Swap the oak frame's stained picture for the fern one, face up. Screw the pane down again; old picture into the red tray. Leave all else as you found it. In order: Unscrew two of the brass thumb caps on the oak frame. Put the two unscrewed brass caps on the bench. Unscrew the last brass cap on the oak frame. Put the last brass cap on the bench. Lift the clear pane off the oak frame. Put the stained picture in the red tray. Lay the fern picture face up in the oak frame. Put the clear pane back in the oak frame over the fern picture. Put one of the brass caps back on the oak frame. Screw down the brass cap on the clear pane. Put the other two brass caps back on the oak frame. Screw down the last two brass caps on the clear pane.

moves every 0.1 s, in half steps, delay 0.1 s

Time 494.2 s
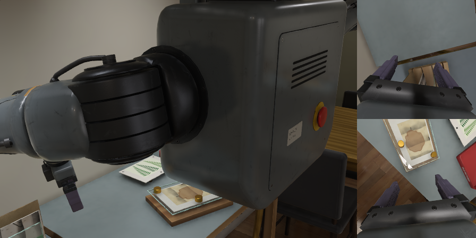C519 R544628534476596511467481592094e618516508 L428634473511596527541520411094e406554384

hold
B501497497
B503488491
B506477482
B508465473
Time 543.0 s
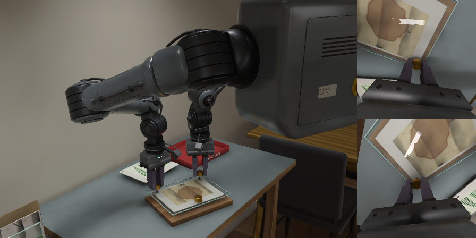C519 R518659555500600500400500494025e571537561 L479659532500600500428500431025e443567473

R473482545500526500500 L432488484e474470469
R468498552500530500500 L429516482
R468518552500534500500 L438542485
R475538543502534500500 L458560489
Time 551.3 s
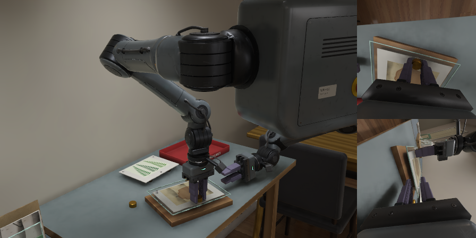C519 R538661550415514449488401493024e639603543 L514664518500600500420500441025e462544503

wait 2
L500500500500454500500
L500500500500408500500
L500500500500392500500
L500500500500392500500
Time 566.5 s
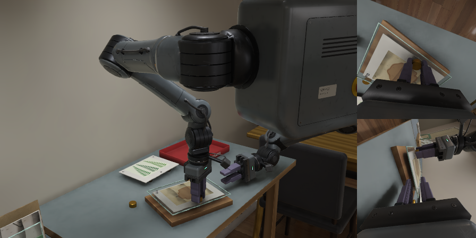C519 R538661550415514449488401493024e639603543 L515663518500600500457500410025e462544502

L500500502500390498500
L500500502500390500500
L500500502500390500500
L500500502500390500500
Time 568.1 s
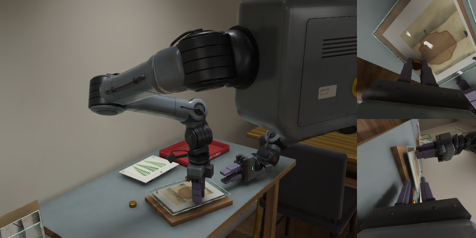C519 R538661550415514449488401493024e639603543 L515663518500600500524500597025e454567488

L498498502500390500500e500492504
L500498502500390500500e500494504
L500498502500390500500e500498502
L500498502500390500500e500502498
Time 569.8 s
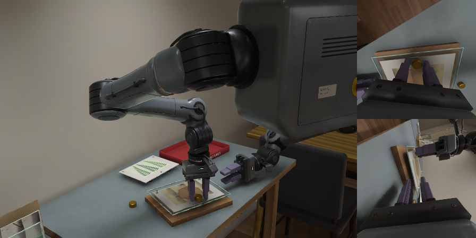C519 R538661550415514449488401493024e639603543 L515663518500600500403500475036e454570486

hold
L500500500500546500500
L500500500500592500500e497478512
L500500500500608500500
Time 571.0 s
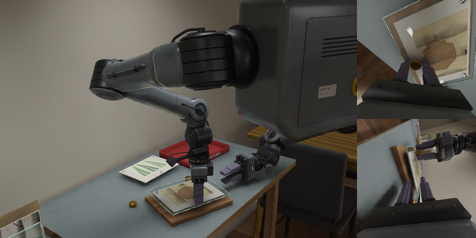C519 R538661550415514449488401493024e639603543 L515663518500600500509500600036e455558493

L500500500500610500500
L500498502500610500500
L500500500500608500500e512470519
L500500500500608500500
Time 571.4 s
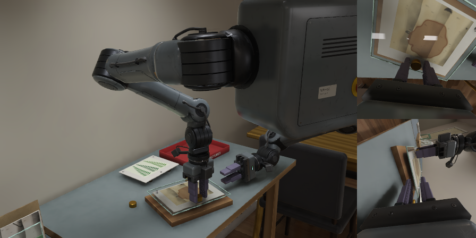C519 R538661550415514449488401493024e639603543 L515663518500600500580500560036e457552497

L500500500500610500500e512482513
L500500500500610500500e507490507
L500500498500608500500e500498500
L500500500500608500500e498496500
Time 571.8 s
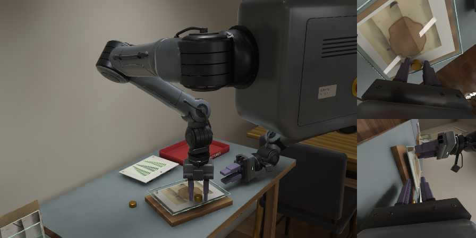C519 R538661550415514449488401493024e639603543 L515663518500600500598500480036e460547500

L500500500500610500500e496504496
L500500500500610500500
L500500500500610500500e498500498
L500498502500610500500
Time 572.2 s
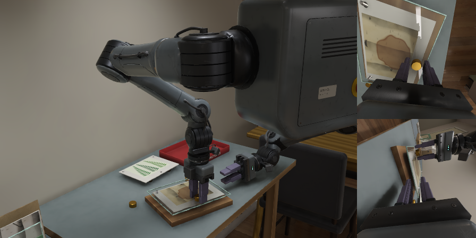C519 R538661550415514449488401493024e639603543 L515663518500600500551500414036e460547500

L500500500500608500500e498502498
L500500500500608500500
L500500498500610500500
L500500502500610500500
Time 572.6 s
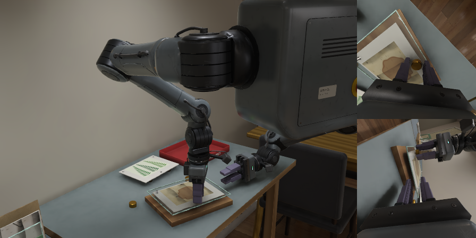C519 R538661550415514449488401493024e639603543 L515663518500600500471500404036e460546501

L500500500500602500500
L500500500500562500500
L500500500498522500500
hold
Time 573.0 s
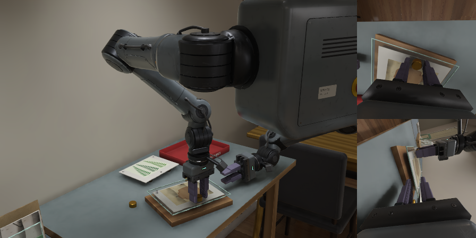C519 R538661550415514449488401493024e639603543 L515663518500600500422500437036e463541504

L500500500500500500464
hold
hold
hold
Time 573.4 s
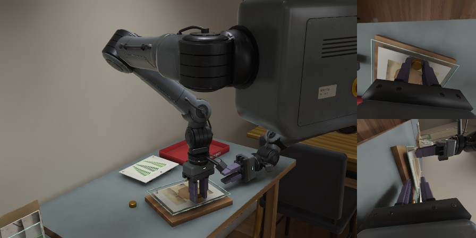C519 R538661550415514449488401493024e639603543 L515663518500600500422500437026e464541504

hold
hold
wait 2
L500500500500452500500
L500500500500406500500
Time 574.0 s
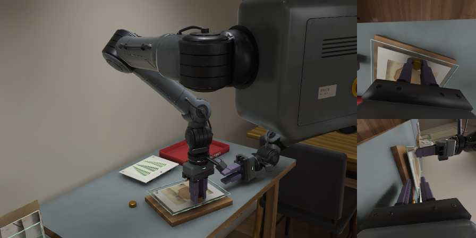C519 R538661550415514449488401493024e639603543 L515663518500600500425500434025e464541504

L500500502500392500500
L502500502500392500500
L502500502500390500500
L502500502500390500500
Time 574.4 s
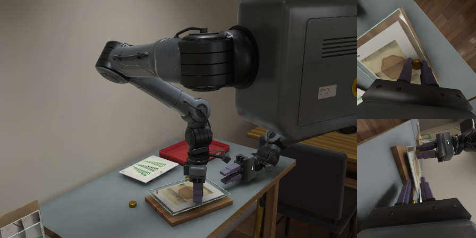C519 R538661550415514449488401493024e639603543 L515663518500600500498500400025e459548500

L500500502500392500500
L500500502502390500500
L500500502500390500500
L500498502500390500500e492522485
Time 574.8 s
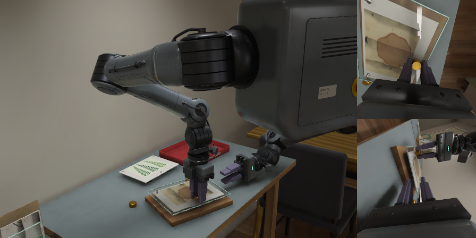C519 R538661550415514449488401493024e639603543 L515663518500600500573500431025e456555495

L500498502500390500500
L500500502500392500500
L500500502500392502500
L500500502500390502500
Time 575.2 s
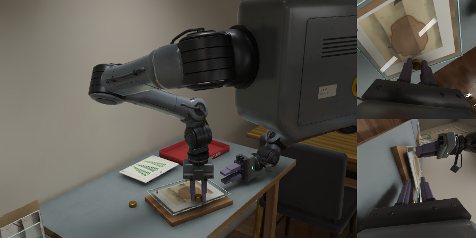C519 R538661550415514449488401493024e639603543 L515663518501600499600500508025e454560491

L500500502502390500500
L500500502502390500500e496518486
L500498502500392500500
L500498502498392500500e502502502
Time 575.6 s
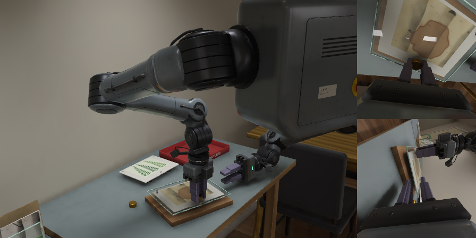C519 R538661550415514449488401493024e639603543 L515663518500600500561500579025e453566488

L498500502500390500500e500498502
L498500502500390500500e500492504
L498500502500390500500
L500498500500392500500e502498502
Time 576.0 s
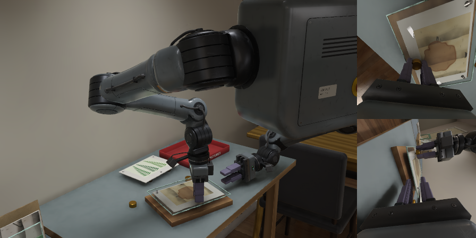C519 R538661550415514449488401493024e639603543 L515663518501600500482500598025e453566488

L500500500500390502500e501494506
L500500500498390500500e500500502
L500500500500390500500e500498502
L500498500500392500500
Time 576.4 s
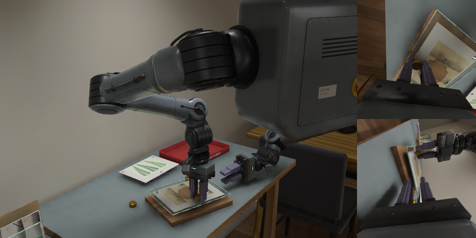C519 R538661550415514449488401493024e639603543 L515663518500600500415500553025e454566488

L500498500500392500500e499516490
L500500500500398500500
L500496500500436500500
L500492500
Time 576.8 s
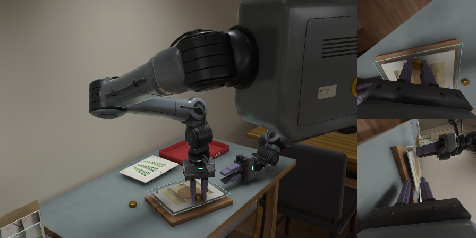C519 R538661550415514449488401493024e639603543 L515663518500600500402500479025e454569487

hold
L500496500500500500500
hold
L500500500
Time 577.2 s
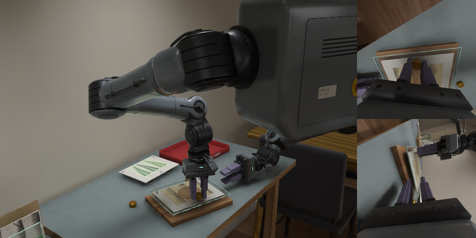C519 R538661550415514449488401493024e639603543 L515661518500600500403500475025e453569486

L500500500
L500494500e499488506
L498488502e497476510
L491478511500498500500e495466513
L486472522500494500500e493466511
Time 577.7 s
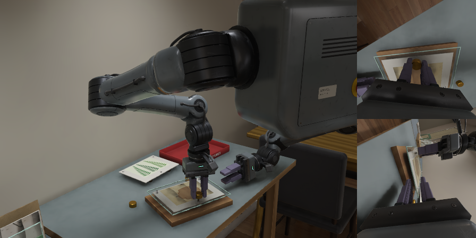C519 R538661550415514449488401493024e639603543 L515660518500600500403500476025e453566487

L475472543500490500500
R498502498500500502500 L463478563500488500500
R489504493498500504500 L454488576500486500500
R479508488497498506500 L451496580500486500500
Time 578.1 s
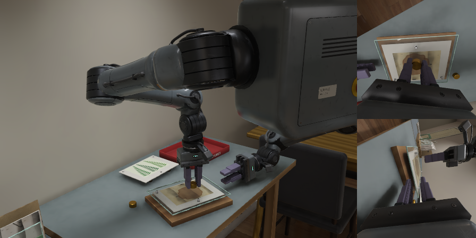C519 R538661550415513449489401493024e639603543 L509655527500600500405500469025e452560489

R472510485495498507500 L449500582500486500500
R470510483495500507500 L449500584500484500500e519488524
R474506483 L451504582500484500500e523488528
R478502484 L453512578502486500500e530496531
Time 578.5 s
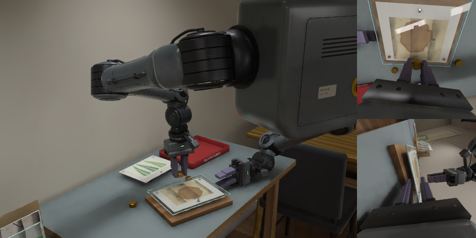C519 R532663547415507448494400496024e631604543 L498654545500600499409500458025e455558493

R485500490 L459530567502486500500
R489500493 L468548554502486502500
L480562533500488502500
L490566515500490500500
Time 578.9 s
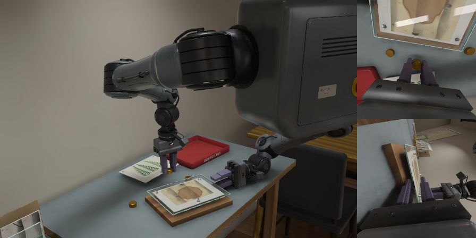C519 R528663544415507448494400496024e629605542 L489661560500600500414500448025e463560500

L497558506500492500500
L500540502
L500524500
L500512498
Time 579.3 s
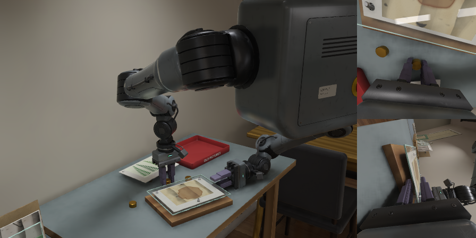C519 R528663544415507448494400496024e629605542 L488673563501600499417500444025e470567502

L500504500
hold
hold
R500500500500500500477 L500502500500500500517
hold
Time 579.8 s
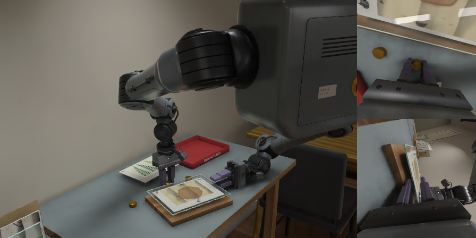C519 R528663544415507448494400496024e629605542 L488674563500600500417500444025e471568502

hold
hold
hold
hold
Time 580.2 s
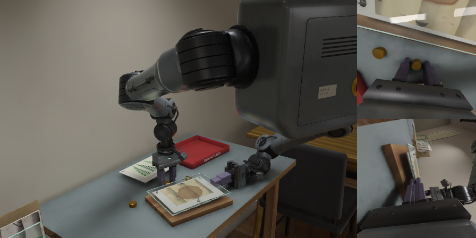C519 R528663544415507448495400496003e629605542 L488675563500600500417500444042e471568502

hold
hold
R500498500498500500500 L500492500
R500494500498500502500 L500480500
R500484500497500506500 L500466500
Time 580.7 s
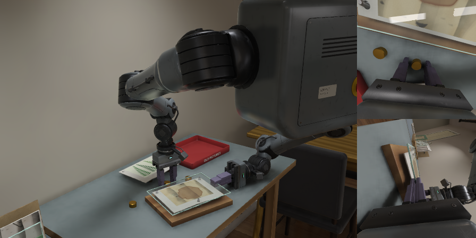C519 R528663544415505448496400497002e629605542 L488673562500600499417500444042e471568502

R500476500495500509500 L500454500
R504468500 L498444498502500500500
R514462498496500504500 L498440496502500496472
R540462493 L497444488505500491500
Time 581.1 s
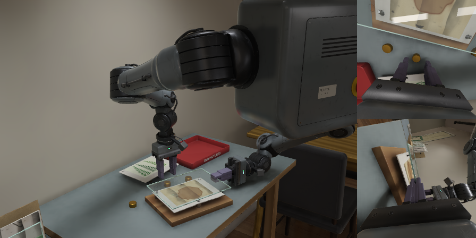C519 R529657544415501448499400499002e631606541 L488662562501600501417501444042e465563500

R559464491 L497452476508502485500
R575460487 L494466464513502476500
R577452489 L491478457517502472500
R569440490500500500500 L488488449519502470500
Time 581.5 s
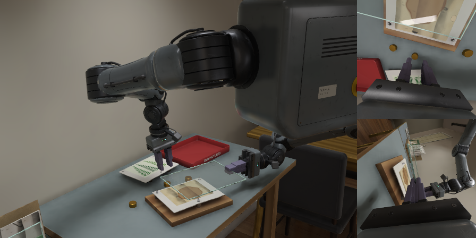C519 R543648542415501448500400500002e647605536 L486653556514599509418517445021e452560490

R555426492500500498500 L488496445520500467500
R540416495502502496500e576470475 L487500443520500467500e449510387
R528410497504504496500e568468476 L488500445520502467500
R520406498505506493500e560468475 L488498447520502467500
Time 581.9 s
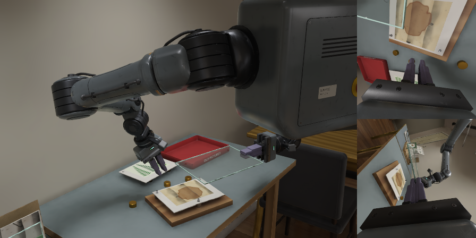C519 R554632541414505449496400498002e665599530 L484652544537590523425543450014e438562466

R518406498505508491500 L486498445521502469500
R516406498505508491500 L485498443521502469500
R516406500505506491500 L485498443520502467500
R516408500505506493500 L486498445520500467500
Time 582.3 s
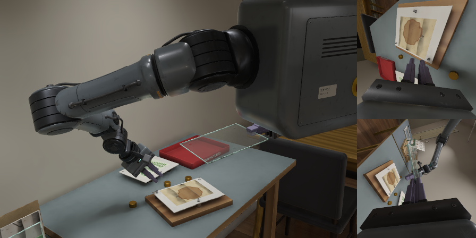C519 R558611540412514455487401494002e678591525 L481651532557574535437567460014e433563444

R514418498503506494500 L486500445521500469500
R512438499502504496500 L485504443521500469500
R506460499502502498500 L486506447521500469500
R502480500 L491514455520500467500
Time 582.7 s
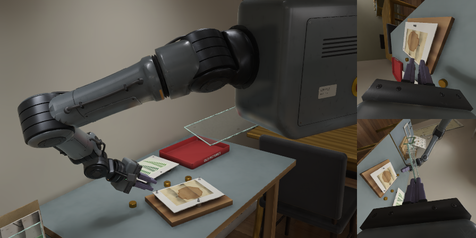C519 R561595540411520459481402491002e685584524 L477652520572553545455585472014e433564429

L498526464520500467500
L506536479519500470500
L509538493517500472500
L508532501512500479500
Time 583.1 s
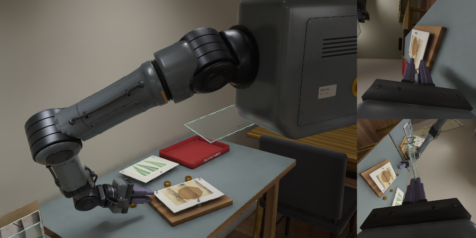C519 R561594540411521459481402491002e685583524 L477658513582527550477596486014e436572427

L506522501509500487500
L504510502
hold
hold
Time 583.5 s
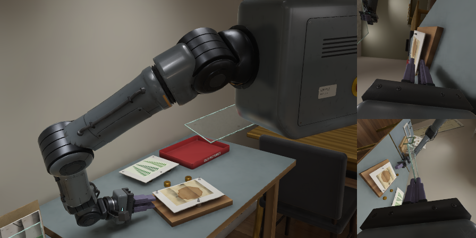C519 R561594540411521459481402491002e685583524 L478662513584517552485599491014e440580431

hold
L502504504
L509510507502500498500
L517514510
L522514514
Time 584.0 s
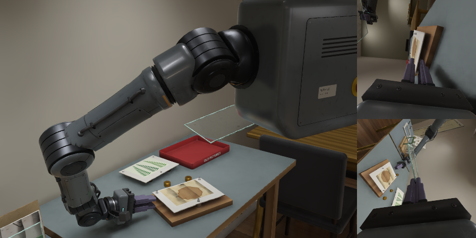C519 R561594540411521459481402491002e685583524 L479663514584516552486599491014e441582432

L526510517
L528504519500500498500
L528500517
L526498515502500498500
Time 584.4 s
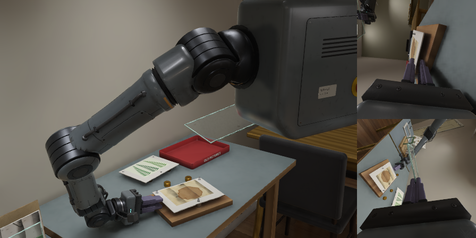C519 R561594540411521459481402491002e685583524 L485665517584515552487599492014e443585434

L517496510505500493500
L509494507507500489500
L504494504507500489500
L500494500505500491500
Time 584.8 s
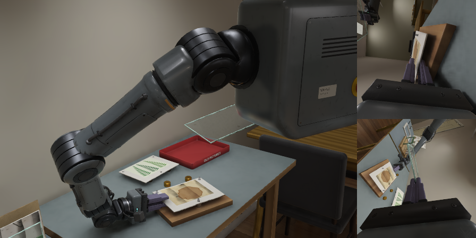C519 R561594540411521459481402491002e685583524 L489664520585510552492600495014e445588436

hold
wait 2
L500500500500500500486
hold
hold
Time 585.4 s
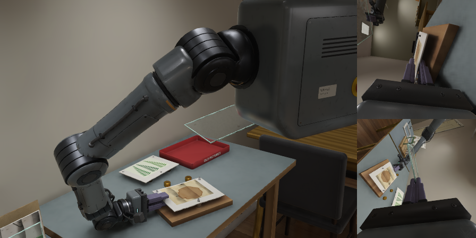C519 R561594540411521459481402491002e685583524 L489663520585505552496600497014e446589436

hold
hold
hold
hold
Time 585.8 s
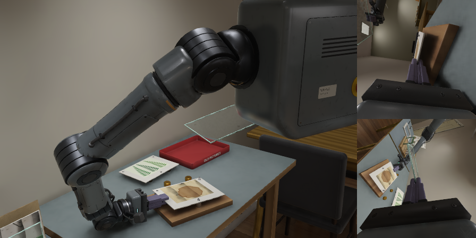C519 R561594540411521459481402491002e685583524 L489663520585505552496600497003e446589436

hold
L500498500502500500500
L500492500504500498500
L500484500503500494500
L500478500503500494500
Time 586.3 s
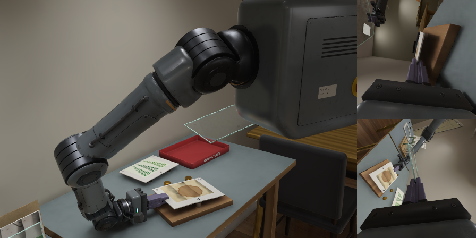C519 R561594540411521459481402491002e685583524 L489662520585503552497600499003e446589436

L500470500
L500462502502500498500
L503458512500498498500
L509456525500496500500e487482491
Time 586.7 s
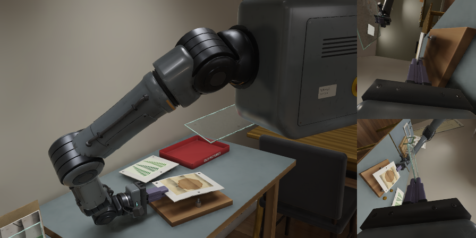C519 R561594540411521459481402491002e685583524 L489655520585500552500600500003e445587433

L514464551500494500500
L521472574498492500500
L529484591498490502500
L530494599498488502500
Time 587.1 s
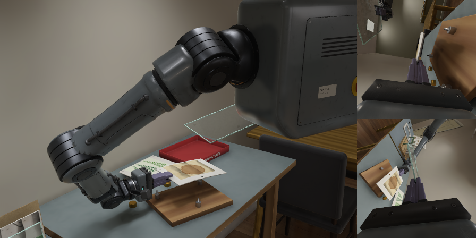C519 R561594540411521459481402491002e685583524 L493648533582501557499600499003e444586434

L530500603498488502500
L530502603498488502500
L530500603498488502500
L530500601498488502500
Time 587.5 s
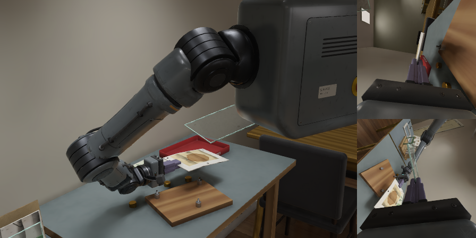C519 R561594540411521459481402491002e685583524 L500648556577503564498600498003e450592446

L530500603498488504500
L530502603496490504500
L529500597498490502500
L526500590498490502500
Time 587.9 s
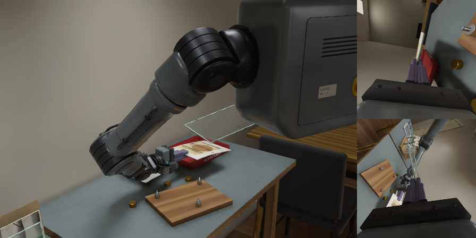C519 R561594540411521459481402491002e685583524 L507648579572506569496600496003e460596462

L520502566498492502500
L513500543498494500500
L504502518
L500500504
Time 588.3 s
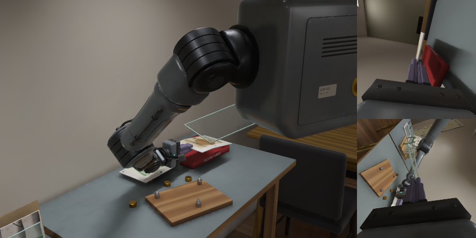C519 R561594540411521459481402491002e685583524 L511648592568507573496600495003e468597474

hold
hold
B501500500
B508498500
B522493499
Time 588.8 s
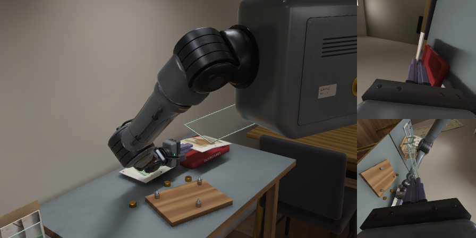C519 R561594540411521459481402491002e685583524 L511648592568507573496600495003e469597475

B537488497
B546485496
B548484497
B544485497
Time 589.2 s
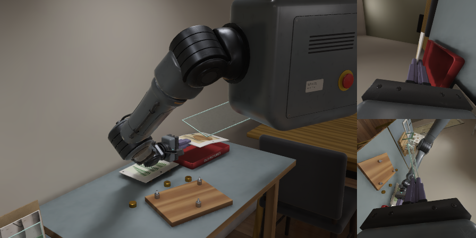C519 R559594555411521460481402491002e683583538 L509648607568507573496600495003e466597490

B533489498
B518494499
hold
hold
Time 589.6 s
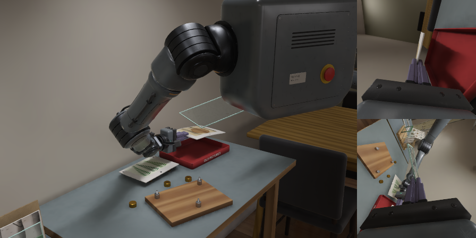C519 R557594571411521460481402491002e681583553 L507647624569507572496600495003e464597506

hold
hold
hold
hold
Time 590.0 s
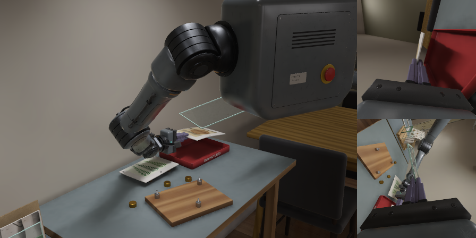C519 R557594570411521460481402491002e681583553 L507648622569507572496600495003e464597506

hold
L500506502
L500512504
L502514504
